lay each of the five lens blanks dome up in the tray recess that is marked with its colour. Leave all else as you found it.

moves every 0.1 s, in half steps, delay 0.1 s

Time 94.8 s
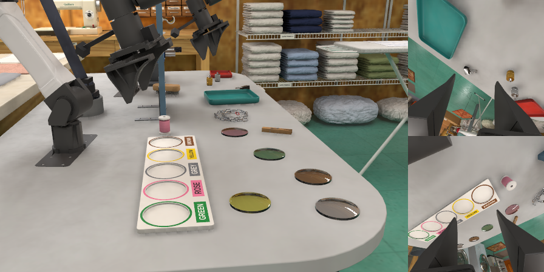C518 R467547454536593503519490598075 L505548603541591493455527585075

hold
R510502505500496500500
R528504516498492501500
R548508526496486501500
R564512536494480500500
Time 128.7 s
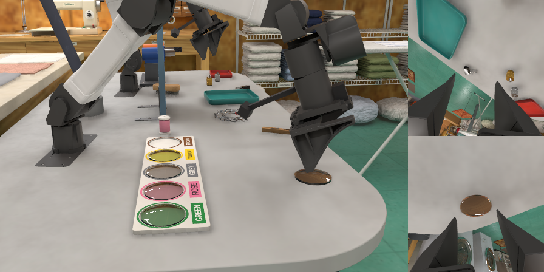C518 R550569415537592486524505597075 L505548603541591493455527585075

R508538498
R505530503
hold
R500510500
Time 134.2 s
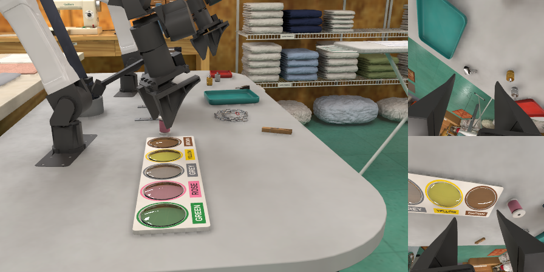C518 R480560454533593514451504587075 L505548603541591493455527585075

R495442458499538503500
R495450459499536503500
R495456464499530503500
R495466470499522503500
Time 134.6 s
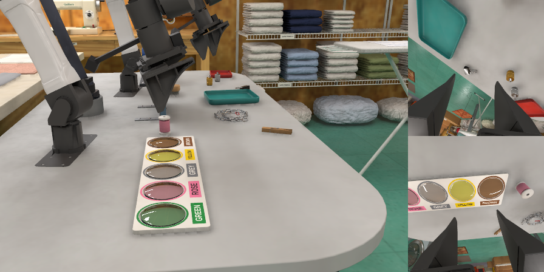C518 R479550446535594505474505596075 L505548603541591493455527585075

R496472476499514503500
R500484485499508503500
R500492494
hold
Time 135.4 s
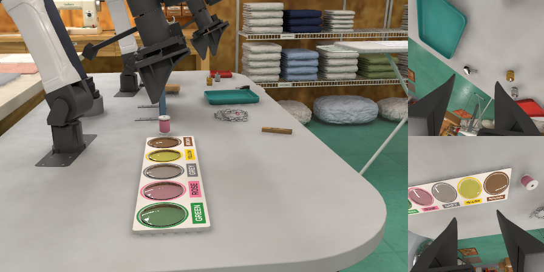C518 R478545442533594501482505598075 L505548603541591493455527585075

hold
hold
hold
hold
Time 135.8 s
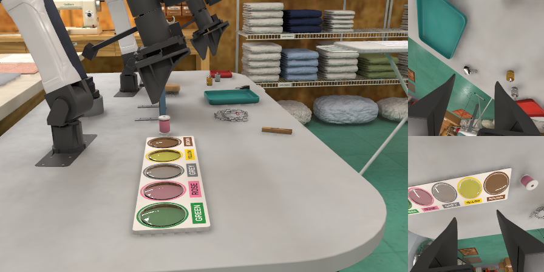C518 R478545442533594501482505598075 L505548603541591493455527585075

done
